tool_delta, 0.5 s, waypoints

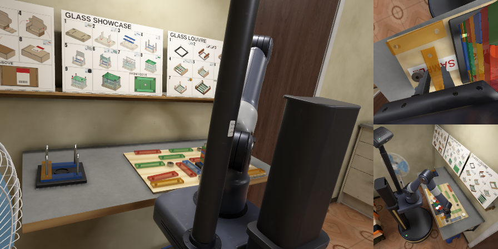R 302 434 1092, 0 100 1, -87 1 -49, 29. Base. Camera 463, 3 26 97, 99 -14 0

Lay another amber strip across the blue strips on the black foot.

R496522401500500500490 B500500500
